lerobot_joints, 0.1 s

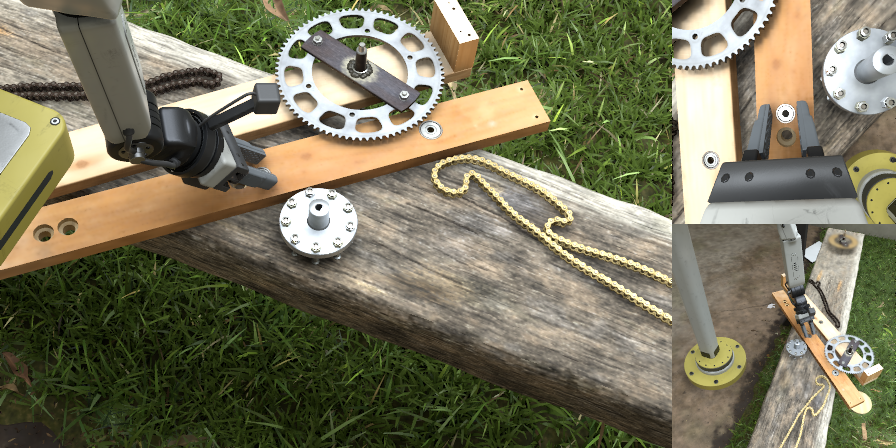R joints -14 125 45 68 -37 166, 526 -8 483, 49 -46 -74, -69 -73 0, 26. Camera -75 -325 1468, 49 18 -85, 40 -92 4
{"j1.pos": -13.8, "j2.pos": 124.8, "j3.pos": 45.0, "j4.pos": 68.1, "j5.pos": -37.5, "j6.pos": 165.9, "grip.pos": 38}

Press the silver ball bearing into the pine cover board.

{"j1.pos": -13.8, "j2.pos": 124.5, "j3.pos": 45.5, "j4.pos": 67.9, "j5.pos": -37.6, "j6.pos": 166.2, "grip.pos": 53}
